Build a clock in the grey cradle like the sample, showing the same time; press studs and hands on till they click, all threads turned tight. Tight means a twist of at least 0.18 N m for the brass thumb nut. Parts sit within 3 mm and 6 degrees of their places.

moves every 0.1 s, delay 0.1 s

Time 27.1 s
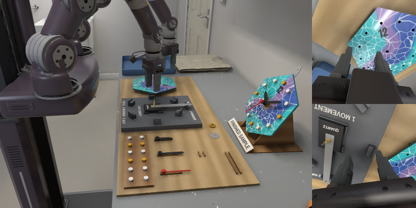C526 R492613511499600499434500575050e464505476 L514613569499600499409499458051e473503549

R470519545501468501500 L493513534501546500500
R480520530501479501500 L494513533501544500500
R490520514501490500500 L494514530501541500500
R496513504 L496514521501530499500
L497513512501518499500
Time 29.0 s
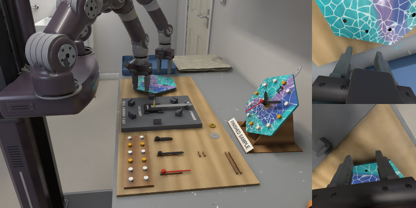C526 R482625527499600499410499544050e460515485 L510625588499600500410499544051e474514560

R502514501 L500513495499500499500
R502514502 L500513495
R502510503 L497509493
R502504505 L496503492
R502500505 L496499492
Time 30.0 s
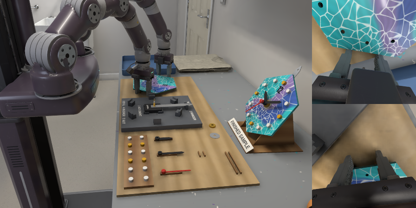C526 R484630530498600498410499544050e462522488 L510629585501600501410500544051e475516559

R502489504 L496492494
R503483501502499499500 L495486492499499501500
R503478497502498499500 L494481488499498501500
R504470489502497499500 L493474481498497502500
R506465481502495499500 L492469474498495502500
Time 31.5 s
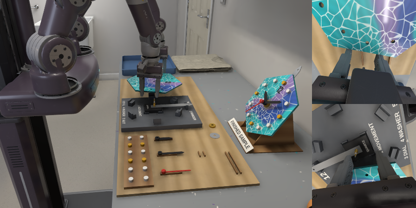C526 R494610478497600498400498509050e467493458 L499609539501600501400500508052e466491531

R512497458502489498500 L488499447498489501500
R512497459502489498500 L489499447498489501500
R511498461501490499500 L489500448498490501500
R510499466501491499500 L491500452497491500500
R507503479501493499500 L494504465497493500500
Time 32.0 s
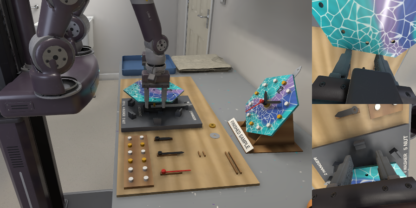C526 R498610457498600499400498493050e471490445 L494610518499600502400499493052e465489517

R504506492 L497507479
R502505501 L500505489
hold
L500499493
hold
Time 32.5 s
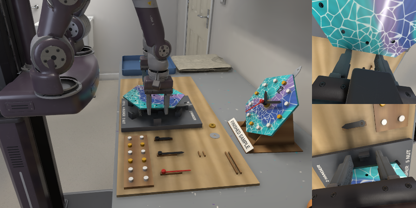C526 R499612453498600498401498490050e474491443 L493612514499600501401499490052e466490515

hold
hold
R501500507 L502501495
R502503508502499499500 L502504495498499499500
R502507508 L502507495
R501510507 L502510494
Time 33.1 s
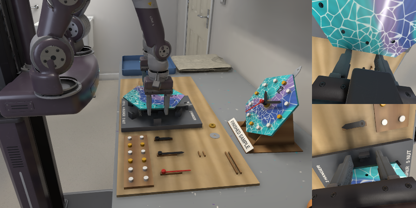C526 R500614453498600498401498489050e475493444 L493614515499600501401499489052e468492515

R500511507 L501511494
R499511506 L501511494
R500508507 L502508494
R500506506 L502506494
R500503506 L501503494
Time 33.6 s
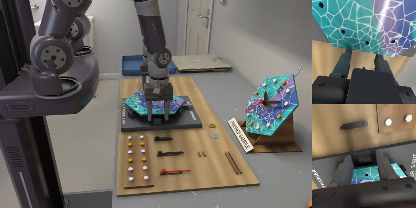C526 R500620454498600498401498489050e478497445 L494619515499600501401499489052e471496515

hold
hold
hold
R500501507 L502502494
R500504507 L502505494
R500505506502500499500 L502505494
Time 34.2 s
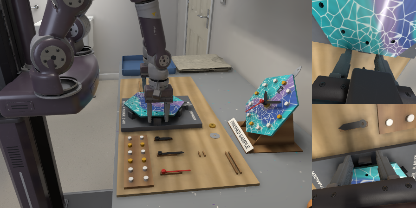C526 R500622454498600498401498489050e479498446 L493621515499600501401499489052e473497515

R500504506 L502503493
R500502506 L501502494
L501501494
R500500507
hold
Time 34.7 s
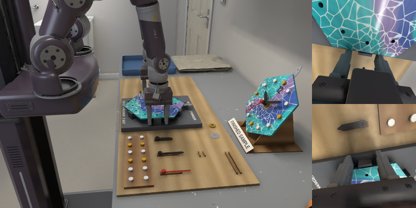C526 R500623453499600498401499490050e480499446 L493623515500600501401500489051e473498515

hold
hold
R500498503 L501500497
R501498499 L501500501
R501499496 L500500505
R500499493 L499499507
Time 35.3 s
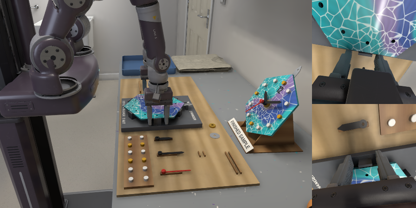C526 R500623453499600499401499489050e480499445 L494623515500600500401500489051e474498516

R499499494 L498499505
hold
L499499500
hold
hold
hold
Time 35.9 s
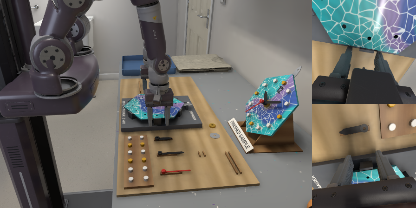C526 R501623451499600499401499489050e480499444 L494623517500600499401500489051e473498517

hold
L499500500
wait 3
R499494499 L499493500
R500489499500501500504 L500487500500499500500
R503484499500504500500 L504482501500495500500
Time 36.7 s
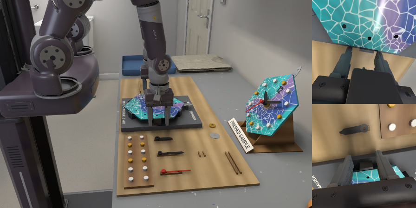C526 R501622451499600499401499489050e479497443 L494621517500600499401500489051e472496517

R509483498500509500500 L509481503500490500500
R523489496500522500500 L517484506500484500500
R537496495500535500500 L522488508500479500500
R544501494500542500500 L525491509500476500500
R546502494500544500500 L526491510500475500500
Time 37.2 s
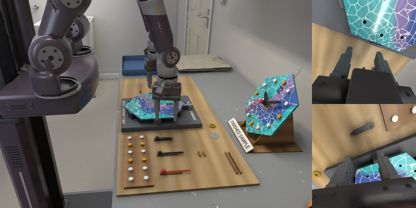C526 R515617449498600500406499535054e483498440 L503614520500600499409500459051e471494519

R545504494500545499500 L525490510500475500500
R545506494500545499500 L524490509500476500500
R546507494500544499500 L524491508500476500500
R546508494500544499500 L525491509500475500500
R544509494500542499500 L525491509500475500500
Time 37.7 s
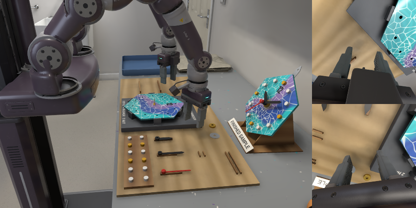C526 R537620447498600500453499588054e494511437 L515610525500600500432499427051e474496522

R539511495500538499500 L525491509500476500500
R527513497500526499500 L524491509500476500500
R514513498500514499500 L524490509500476500500
R505509499500506499500 L520491508500479499500
L515494506500484499500
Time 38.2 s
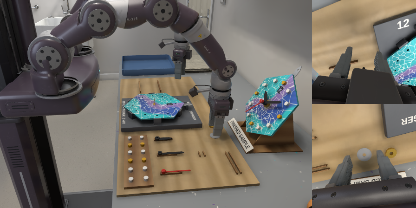C526 R551627445498600501500499600054e501522436 L529605529499600499470499405051e478500524

L509496503500491500500
L503498501
hold
hold
hold
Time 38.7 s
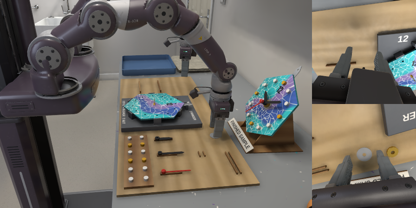C526 R551627445499600501501499600054e501522436 L532604531499600499481499402051e480501525

hold
R499499501
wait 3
R499503500
R499508500
R499511499
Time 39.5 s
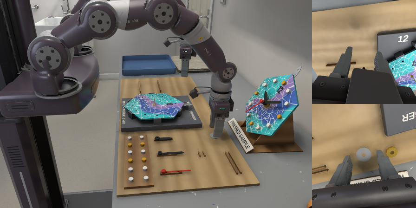C526 R552629445499600501500499600054e501524436 L532604531499600499481499402051e480501525

R499511499500499500500
R499506500
R498502500
hold
R499500500500500500460
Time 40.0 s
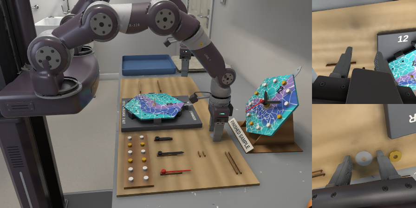C526 R551632445499600500500500600054e502526436 L532604531499600499481499402051e480501525

R499500500500500500460
R499500500500500500460
R499500500500500500490
R499500500500500500490
R499500500500500500490
R498500500500500500490
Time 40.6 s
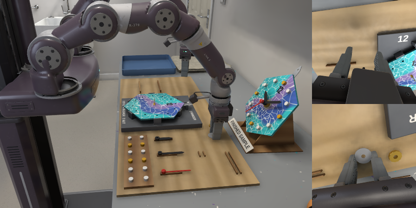C526 R551632445499600500499500600032e502526436 L532604531499600499481499402051e480501525

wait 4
R499495500
R498489500
R496483502500503500500
R490479506500507500500
R475478517500519500500
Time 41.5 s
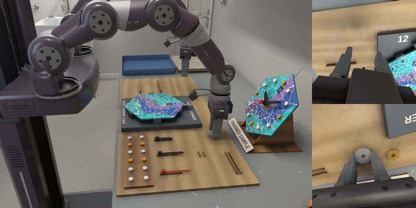C526 R550627446499600500502500600032e500520437 L532604531499600499481499402051e480501525

R460479528500532500500
R451480534500539500500
R449481536500541501500
R449481536501542501500
R448482536501543501500
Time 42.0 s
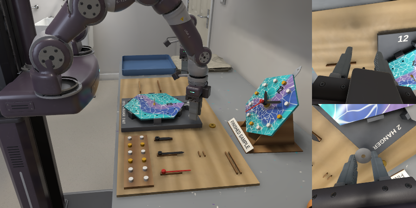C526 R527616463500600499565500576032e486503447 L532604531499600499481499402051e480501525

R448482535501543501500
R448482536500542501500
R449483535500541502500
R453486532500538501500
R467496522501527501500
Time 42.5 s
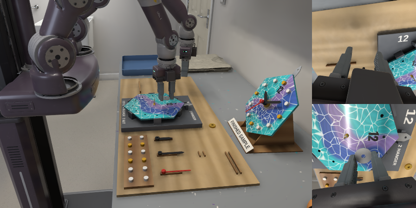C526 R503608479499600499598501519032e469493456 L532604531499600499481499402051e480501525

R482507512501514501500
R494510504501505501500
R498507501
R499503500
hold
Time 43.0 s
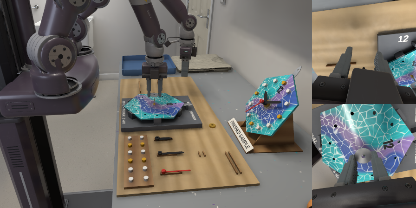C526 R497611484498600500600502500032e468495459 L532604531499600499481499402051e480501525

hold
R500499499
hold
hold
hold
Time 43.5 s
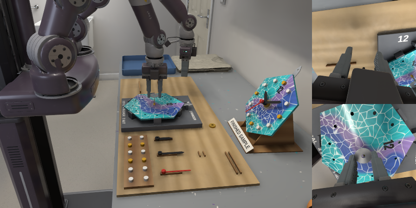C526 R497611484499600500600501500032e468495459 L532604531499600499481499402051e480501525

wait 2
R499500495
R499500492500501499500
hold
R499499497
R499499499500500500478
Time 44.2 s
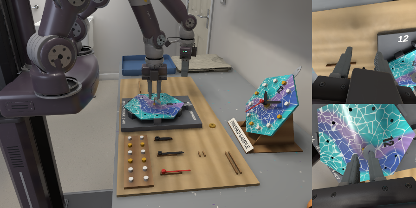C526 R497611482499600500600501499022e468494458 L532604531499600499481499402051e480501525

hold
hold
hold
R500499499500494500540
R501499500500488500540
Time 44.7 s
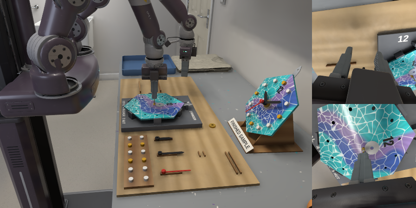C526 R497611482499600500600501505015e468494458 L532604531499600499481499402051e480501525

R502499500500479500540
R503499500500473500523
R503499500500470500500
R503499501500469500500
R503499501500468500500
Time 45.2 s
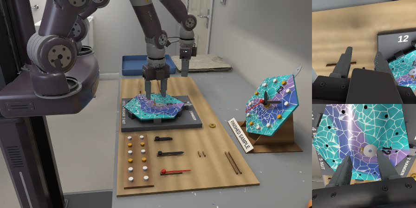C526 R499611482499600499588501547053e469495458 L532604531499600499481499402051e480501525

R504499501500469500500
R504499500500469500500
R503498500500469500500
R503498500501469500500
R503499501501470500500
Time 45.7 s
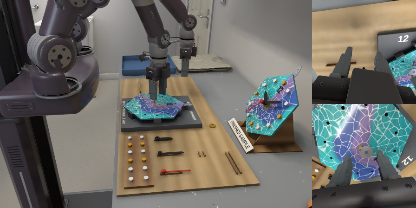C526 R501610483499600500544501590053e470495458 L532604531499600499481499402051e480501525

R503502500500475500500
R502506500500482500500
R501510500500490500500
R499512500
R499508499
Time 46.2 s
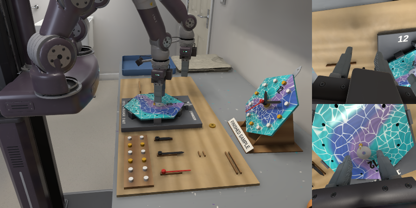C526 R502614483499600500522501597053e472498460 L532604531499600499481499402051e480501525

R499503499
hold
hold
R499504499
R499509499
R499511499
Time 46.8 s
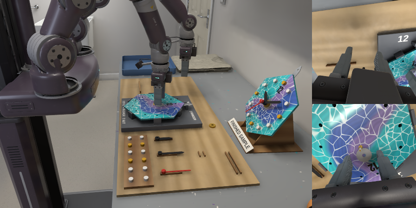C526 R502617483499600500523501597053e474500460 L532604531499600499481499402051e480501525

R499510500
R499506500
R499502499
R499500499501500500460
R499500499500500500460
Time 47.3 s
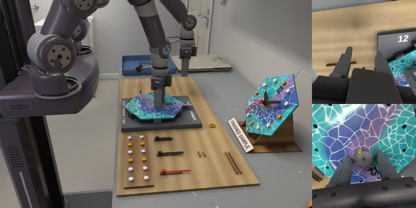C526 R502620483499600500523500597052e475502461 L532604531499600499481499402051e480501525

R499500499500500500460
R499500500500500500490
R499500500500500500490
R499500500500500500490
hold
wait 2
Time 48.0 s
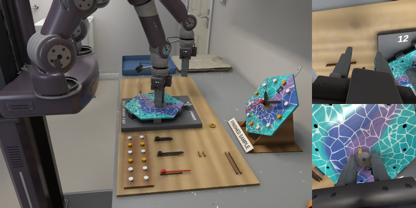C526 R502620483499600500523501597032e474502461 L532604531499600499481499402051e480501525

hold
R500497499
R500493499
R501484499
R500477499500501500500
R498478499500508500500
R497483500500516500500
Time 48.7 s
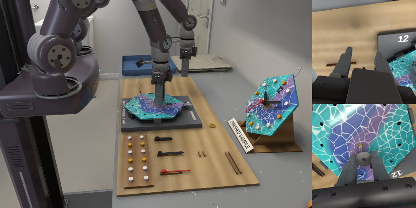C526 R502612483499600500527500596032e472497459 L532604531499600499481499402051e480501525

R496491500500524500500
R495497500500529501500
R494499500500532500500
R494499500500532500500
R494499500500532500500
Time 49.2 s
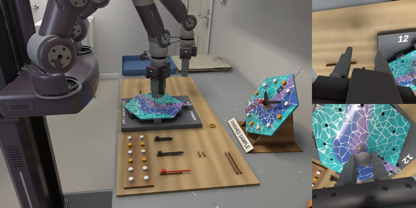C526 R500610484499600500571501571032e470495458 L532604531499600499481499402051e480501525

R495499500500533500500
R495499500500533500500
R494500500500532500500
R494500499500531500500
R494499499500528500500
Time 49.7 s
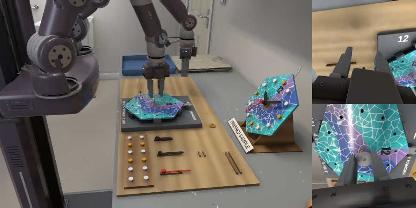C526 R498610484499600500599501515032e469495459 L532604531499600499481499402051e480501525

R496500500500520500500
R498501500500511500500
hold
R499500499500501500500
hold
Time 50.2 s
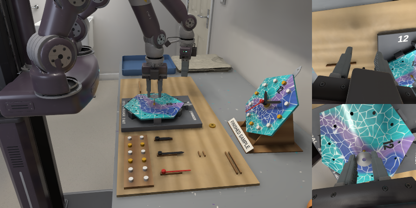C526 R497611484498600500600502500032e468495459 L532604531499600499481499402051e480501525

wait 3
R499501500500501499500
R499503500
R499508500
R499511500
R499514500
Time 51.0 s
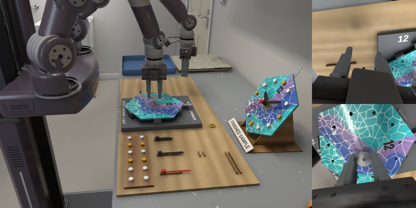C526 R497613484499600500600501499032e469497460 L532604531499600499481499402051e480501525

R500513500
R499510499
R499506499
hold
hold
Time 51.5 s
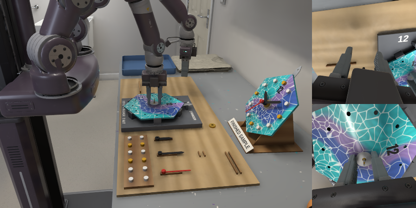C526 R497619484499600500600501499032e471500462 L532604531499600499481499402051e480501525

hold
R500501499
R500503499
hold
hold
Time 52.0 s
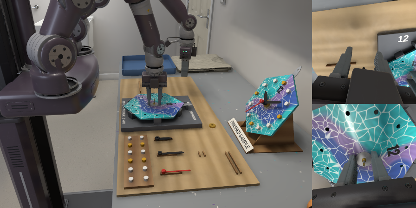C526 R497620484499600500600501499032e472501462 L532604531499600499481499402051e480501525

hold
R499499499501500500512
hold
hold
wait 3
R499495499
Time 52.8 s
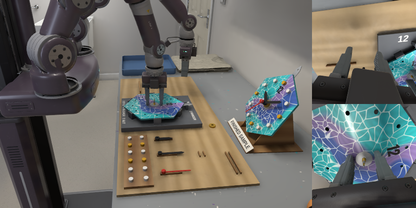C526 R497620484499600500600501499044e472501462 L532604531499600499481499402051e480501525

R499489499
R500481499500499500500
R503476498500496500503
R520480491500483500500
R538488483499468500500
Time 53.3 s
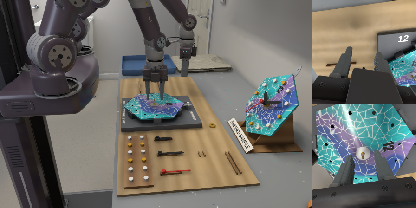C526 R500611483499600501600501510044e470495458 L532604531499600499481499402051e480501525

R549499478499459500500
R553506477500455500503
R554511477500455500500
R553512477500455499500
R553514477500455499500
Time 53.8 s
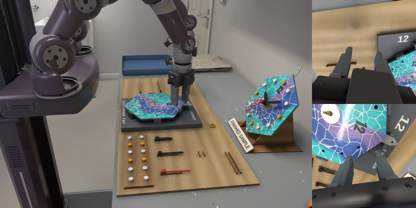C526 R527614472498600500564501577047e485505451 L532604531499600499481499402051e480501525

R553516477500455499500
R551518478501457499500
R545518480501462499500
R531518486500474499500
R517515492500485499500
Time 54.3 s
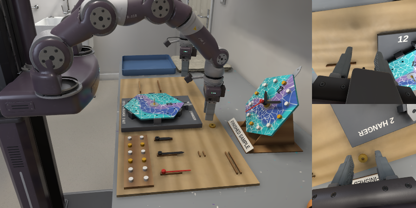C526 R552624461497600501499499600047e499523445 L532604531499600499481499402051e480501525

R506509497
R501503499500498498500
R499500500
hold
hold
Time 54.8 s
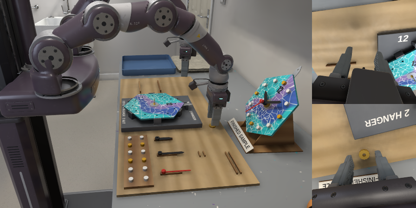C526 R553626461498600500495499600047e500526445 L532604531499600499481499402051e480501525

hold
hold
R499499501
hold
R499499500
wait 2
R499504499
R499510499
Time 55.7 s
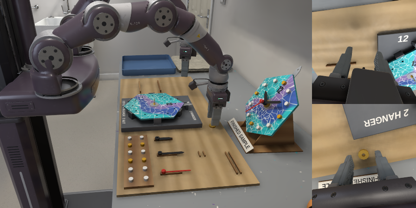C526 R553627461499600501495499600047e500526445 L532604531499600499481499402051e480501525

R499513499500501500500
R499512499
R499507499
hold
hold
